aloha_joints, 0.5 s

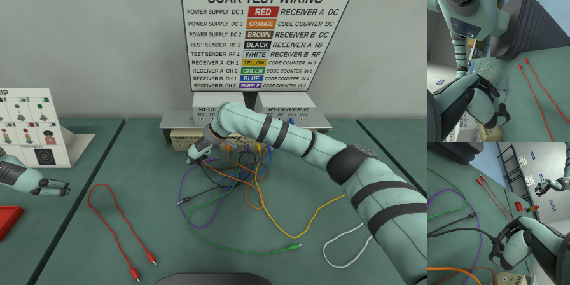R joints 74 30 -58 88 113 -76 -38, 476 56 110, 23 12 -97, -47 88 0, 1, tips 15 29 90, 16 48 92, 6 37 53. L joints 49 122 -58 122 -43 68 38, 334 353 200, 32 -12 -94, 34 94 -1, 8, tips 15 -25 90, 14 -55 92, 5 -36 62. Torso joints 229. Base. Head 0 39. Camera 153 2 553, 68 0 -73, 0 -100 0
[0.861, 2.126, -1.011, 2.129, -0.753, 1.191, 0.656, 0.10, 0.015, -0.025, 0.090, 0.014, -0.055, 0.092, 0.005, -0.036, 0.062, 1.284, 0.523, -1.014, 1.537, 1.980, -1.322, -0.672, 0.01, 0.015, 0.029, 0.090, 0.016, 0.048, 0.092, 0.006, 0.037, 0.053, 0.229, 0.000, 0.000, 0.000, 0.000, 0.681]

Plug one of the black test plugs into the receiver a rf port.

[0.861, 2.126, -1.011, 2.129, -0.753, 1.192, 0.655, 0.11, 0.014, -0.025, 0.090, 0.014, -0.054, 0.092, 0.005, -0.037, 0.062, 1.382, 0.651, -1.004, 1.546, 1.955, -1.292, -0.334, 0.00, 0.018, 0.048, 0.078, 0.020, 0.029, 0.077, 0.006, 0.037, 0.052, 0.229, 0.000, 0.000, 0.000, 0.001, 0.681]
